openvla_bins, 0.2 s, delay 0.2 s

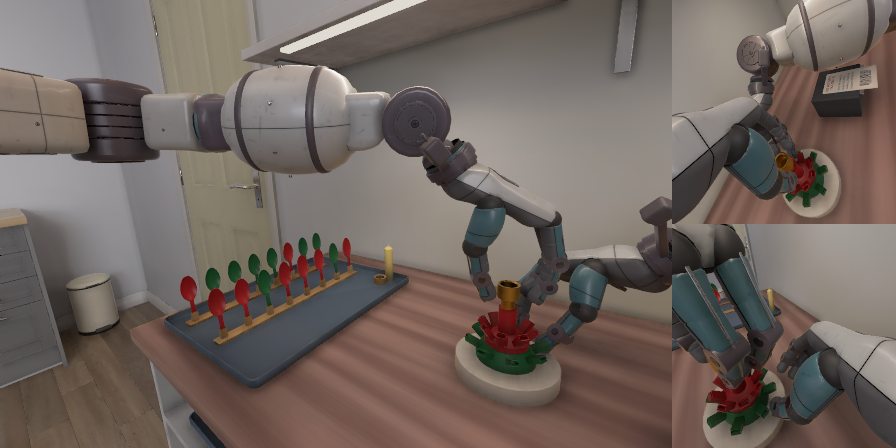R 294 156 487, -52 85 14, -9 -21 97, 40, tips 22 28 153, 34 88 154, 9 89 154. L 231 83 432, 7 97 22, -100 5 8, 35, tips 22 -30 153, 34 -85 154, 9 -86 154. Base. Camera 323, -7 -97 -23

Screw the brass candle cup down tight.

128 128 128 128 128 128 88 128 128 128 128 128 128 128 128 128 128 128 128 124 72 114 76 128 128 128 128 128 128 128 128 128 128 128 128
